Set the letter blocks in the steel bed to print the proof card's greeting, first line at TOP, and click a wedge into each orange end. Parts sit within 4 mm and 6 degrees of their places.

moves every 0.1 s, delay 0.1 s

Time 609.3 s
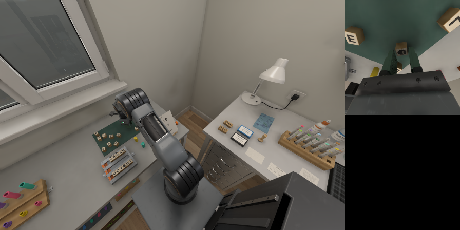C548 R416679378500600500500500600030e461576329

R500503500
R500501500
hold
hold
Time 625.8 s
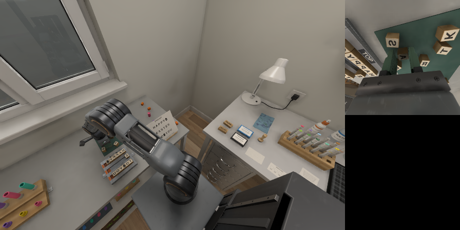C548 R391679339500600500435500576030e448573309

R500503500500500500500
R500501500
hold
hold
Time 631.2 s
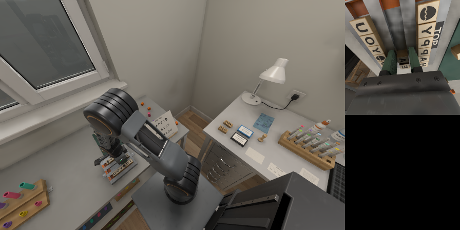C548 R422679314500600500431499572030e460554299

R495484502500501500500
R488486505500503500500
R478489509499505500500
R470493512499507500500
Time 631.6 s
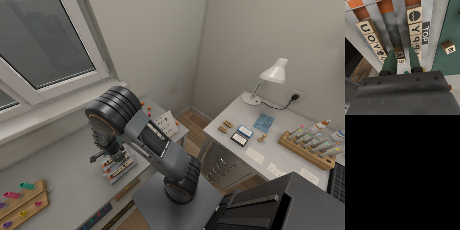C548 R418672316499600500433499574030e463552297

R464498516500508500500
R459502517500509500500
R457505518500510500500
R458506517500510500500
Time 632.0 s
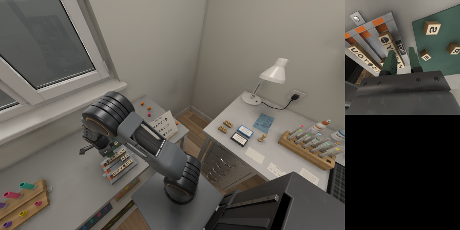C548 R401672323500600500444500583030e456558300

R464507515500508500500
R471507512501506500500
R480505508501505501500
R488503505500503501500
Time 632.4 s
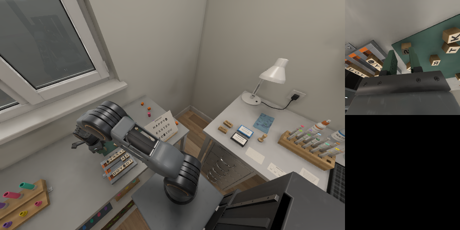C548 R386675329500600500454500589030e447570304

R495501503
R498501501
hold
hold
R501504500
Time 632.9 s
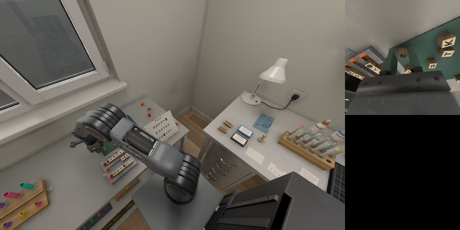C548 R384676330500600500455500589030e446573304

R501508500500501500500
R501510500
R500510500500500500489
R500507500
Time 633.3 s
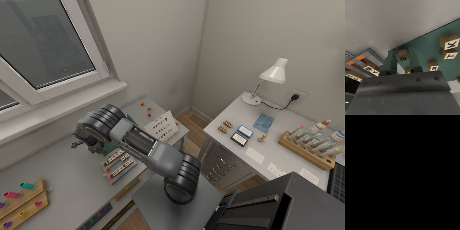C548 R384678330500600500456500590030e445574305

R500503500
hold
hold
hold
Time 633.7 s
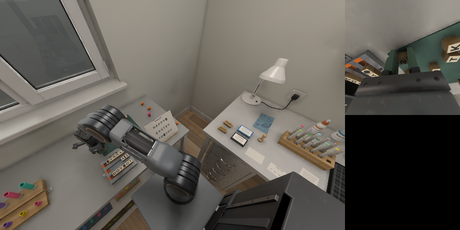C548 R384680330500600500456500590023e444575305

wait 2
R500493500
R500485500
R500479500
R501478499
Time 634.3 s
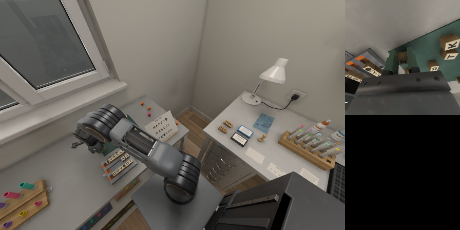C548 R384677330500600500456500590023e445573304

R506481496500498499500
R514486491499496499500
R525492484498494498500
R535497478497491497500
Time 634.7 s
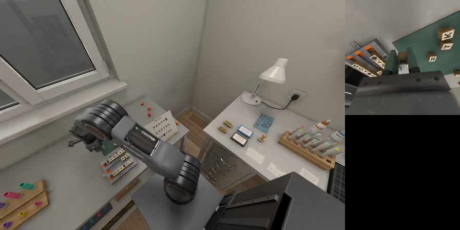C548 R387669328500600500453500588023e449567303

R542501473496489497500
R546505471495488497500
R542507473495489497500
R534506478496490498500
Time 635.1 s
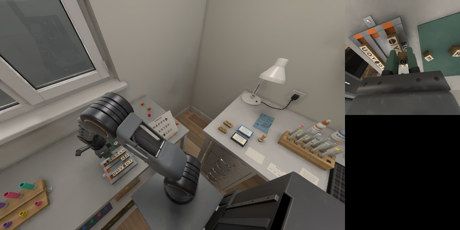C548 R405669316505600495440507580023e457557298

R523505485498493498500
R514503491499496499500
R506502496
hold
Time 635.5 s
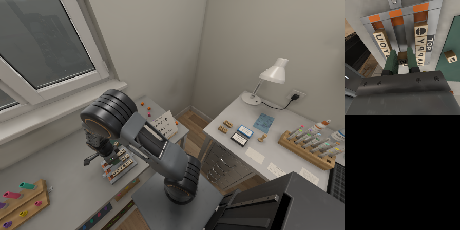C548 R416671309508599492432512572023e460553296

hold
hold
R500505501500500499500
R500510502
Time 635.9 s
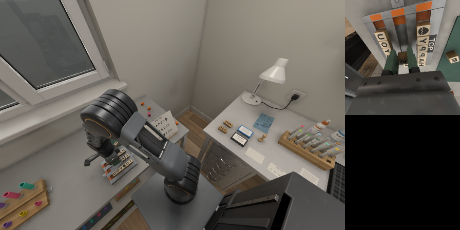C548 R416672309508599491431512572023e460553296

R501510502
R502508502
R501505502
R499503501
